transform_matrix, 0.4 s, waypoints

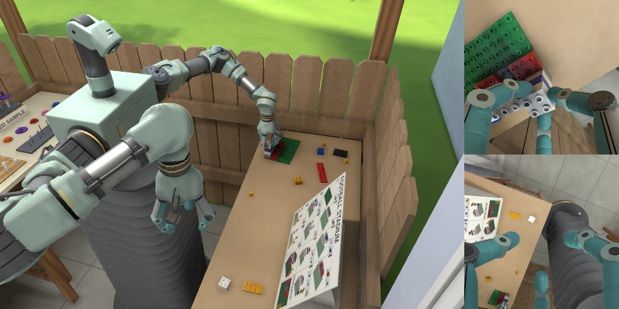R 383 -269 481, -1 0 -100, -98 17 1, 60, tips 0 -38 146, 33 19 147, -33 19 146. L 385 522 86, 3 6 -100, -14 -99 -7, 25, tips 0 16 143, 21 -9 145, -21 -8 145. Base. Camera 633 -645 1014, -27 72 -64, 95 31 -5
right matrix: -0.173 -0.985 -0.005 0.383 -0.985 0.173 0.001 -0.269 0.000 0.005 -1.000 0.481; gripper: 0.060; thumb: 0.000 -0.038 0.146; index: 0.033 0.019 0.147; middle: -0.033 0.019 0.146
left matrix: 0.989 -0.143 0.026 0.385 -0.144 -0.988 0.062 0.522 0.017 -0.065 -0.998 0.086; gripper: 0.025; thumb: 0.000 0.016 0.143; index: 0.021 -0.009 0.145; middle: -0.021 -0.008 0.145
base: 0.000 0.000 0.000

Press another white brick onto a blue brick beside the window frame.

right matrix: -0.165 -0.986 -0.001 0.383 -0.986 0.165 0.000 -0.269 0.001 0.001 -1.000 0.481; gripper: 0.059; thumb: 0.000 -0.037 0.146; index: 0.034 0.018 0.147
left matrix: 0.989 -0.143 0.027 0.386 -0.144 -0.988 0.062 0.525 0.018 -0.066 -0.998 0.085; gripper: 0.010; thumb: 0.000 0.011 0.141; index: 0.001 -0.004 0.136; middle: -0.001 -0.003 0.136
base: 0.000 0.000 -0.001
